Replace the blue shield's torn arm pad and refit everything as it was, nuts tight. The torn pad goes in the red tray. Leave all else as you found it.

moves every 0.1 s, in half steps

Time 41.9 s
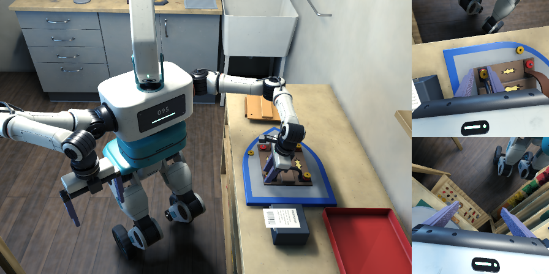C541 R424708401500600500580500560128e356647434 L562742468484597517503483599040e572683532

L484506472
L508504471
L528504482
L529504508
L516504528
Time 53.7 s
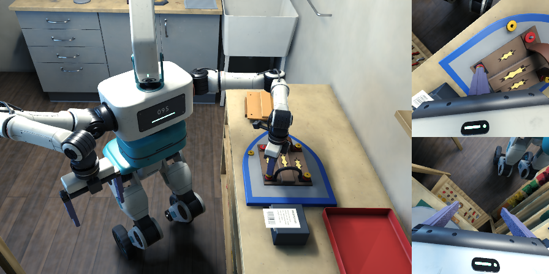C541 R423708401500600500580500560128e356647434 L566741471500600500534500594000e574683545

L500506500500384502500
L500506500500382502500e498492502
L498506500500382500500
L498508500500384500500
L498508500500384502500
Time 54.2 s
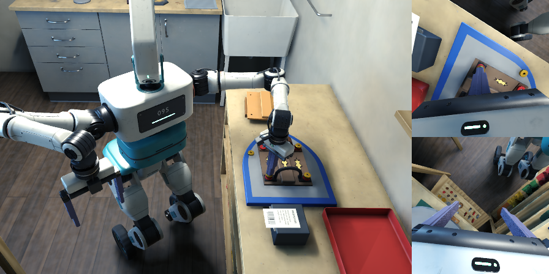C541 R423708401500600500580500560128e356648434 L566741471500600500440500580000e574681546

L498508500500384502500
L498508500500384502500
L498508500500384500500
L498508500500384500500e500494498
L498508498500384502500e500492498
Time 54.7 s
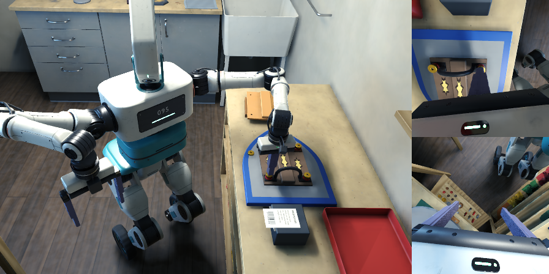C541 R423707401500600500580500560128e356647434 L566741471500600500404500474000e574680546

L498508498500382502500e500496500
L498508498500382500500e498494500
L498508500500384500500
L500508500500384500500
L500508500500384502500
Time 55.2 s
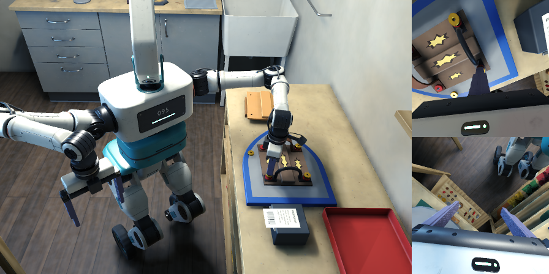C541 R423708401500600500580500560128e356648434 L566741471500600500479500402000e574679546

L498508500500384502500
L498508500500384500500
L498506500502392500500
L500500500500432502500
L500494500500482502500
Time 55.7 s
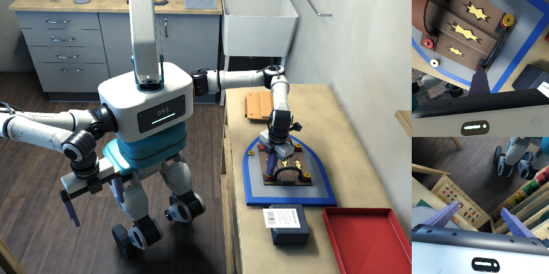C541 R423708401500600500580500560128e356648434 L566741471500600500558500419000e573678546

L500492502500538500500e500494498
L500496500500580500500e500496500
L500500500500598500500
L500502500500600500500
L500500500498600500500
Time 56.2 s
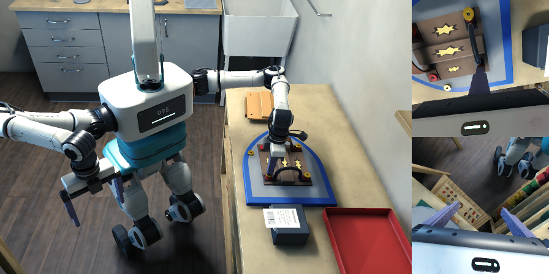C541 R423708401500600500580500560128e356647434 L566740471500600500484500401000e574679546

L500500500498594500500
L500500500500558500500
L500500500500520500500
hold
hold
hold
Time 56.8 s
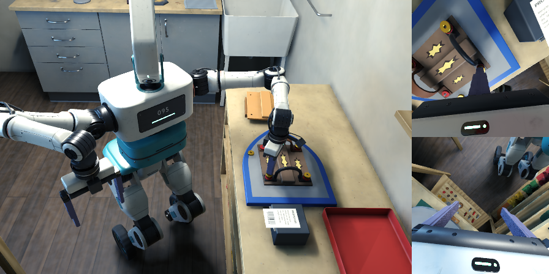C541 R423708401500600500580500560128e356647434 L566740471500600500450500413000e574680546

L500500500500500500539
hold
hold
hold
hold
hold
